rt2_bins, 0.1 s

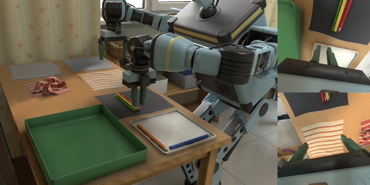R 451 -270 144, 1 0 -100, 100 0 1, 110. L 532 90 74, -1 0 -100, -100 1 1, 21. Base. Camera 1028 847 506, -50 -77 -40, -85 53 5

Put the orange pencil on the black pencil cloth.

0 128 128 128 128 128 128 0 130 142 127 128 128 128 205 128 128 128
